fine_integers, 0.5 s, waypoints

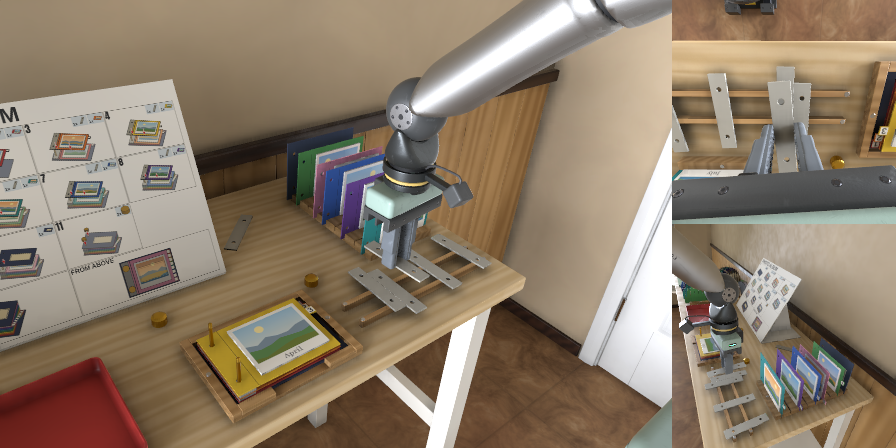R 497 192 73, 1 -1 -100, -9 100 -1, 21. Camera 51 685 536, 65 -54 -53, -61 -79 6
49699,19179,7273,-1343,31288,-126,2119

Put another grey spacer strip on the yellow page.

49645,37945,8329,-325,31006,-674,1633
